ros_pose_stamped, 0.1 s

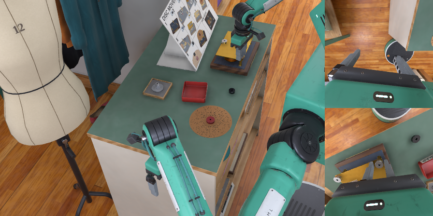R 482 -252 88, -1 0 -100, 2 100 0, 31. L 348 488 224, 0 0 -100, 0 -100 0, 110. Base. Camera -75 965 1209, 44 -52 -73, -82 -57 -9
right_pose: {position: {x: 0.4816, y: -0.2519, z: 0.0882}, orientation: {x: -0.012, y: -1.000, z: 0.000, w: 0.005}}
right_gripper: {position: 0.0314}
left_pose: {position: {x: 0.3477, y: 0.4880, z: 0.2242}, orientation: {x: 1.000, y: 0.000, z: -0.001, w: 0.001}}
left_gripper: {position: 0.1100}
base: {forward: 0.0000, left: 0.0000, turn_left: 0.000}

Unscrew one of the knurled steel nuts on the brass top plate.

right_pose: {position: {x: 0.4816, y: -0.2523, z: 0.0886}, orientation: {x: -0.245, y: -0.969, z: 0.000, w: 0.001}}
left_pose: {position: {x: 0.3478, y: 0.4880, z: 0.2241}, orientation: {x: 1.000, y: 0.000, z: -0.001, w: 0.001}}
base: {forward: 0.0001, left: 0.0001, turn_left: 0.000}
